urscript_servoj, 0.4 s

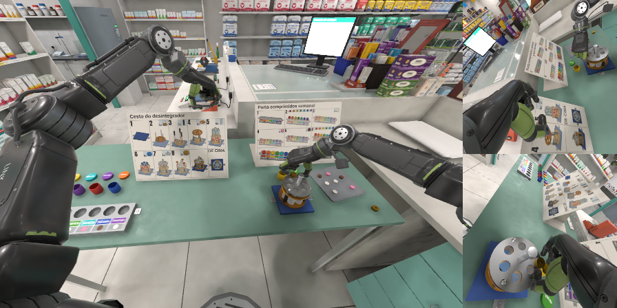R joints 88 38 -96 73 123 -61 -61, 552 -146 95, 0 0 -100, 10 100 0, 18, tips 16 23 106, 17 70 108, 6 43 71, -10 40 63, -21 40 56. L joints 104 38 -80 64 106 -77 -21, 604 200 321, 0 -1 -100, -64 77 0, 16, tips 17 -25 107, 17 -69 108, 7 -44 74, -10 -41 66, -21 -39 60. Torso joints 462. Base. Camera 108 16 559, 74 14 -66, 19 -98 0
servoj([1.5402, 0.6660, -1.6812, 1.2662, 2.1460, -1.0578, -1.0601]) # right
rq_move(207) # right
set_thumb([0.016, 0.023, 0.106]) # right
set_index([0.017, 0.070, 0.108]) # right
set_middle([0.006, 0.043, 0.071]) # right
set_ring([-0.010, 0.040, 0.063]) # right
set_little([-0.021, 0.040, 0.056]) # right
servoj([1.8203, 0.6611, -1.3932, 1.1157, 1.8492, -1.3476, -0.3712]) # left
rq_move(212) # left
set_thumb([0.017, -0.025, 0.107]) # left
set_index([0.017, -0.069, 0.108]) # left
set_middle([0.007, -0.044, 0.074]) # left
set_ring([-0.010, -0.041, 0.066]) # left
set_little([-0.021, -0.039, 0.060]) # left
set_torso([0.462])
set_base([0.000, 0.000, 0.0000])

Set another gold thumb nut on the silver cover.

servoj([1.6213, 0.6716, -1.6871, 1.2782, 2.1751, -1.1082, -1.0230]) # right
set_thumb([0.016, 0.024, 0.106]) # right
set_index([0.017, 0.070, 0.107]) # right
set_middle([0.006, 0.044, 0.073]) # right
set_ring([-0.010, 0.040, 0.065]) # right
set_little([-0.021, 0.040, 0.058]) # right
rq_move(211) # left
set_thumb([0.016, -0.025, 0.107]) # left
set_index([0.017, -0.068, 0.108]) # left
set_middle([0.007, -0.044, 0.073]) # left
set_ring([-0.010, -0.040, 0.066]) # left
set_base([0.000, 0.000, 0.0003])
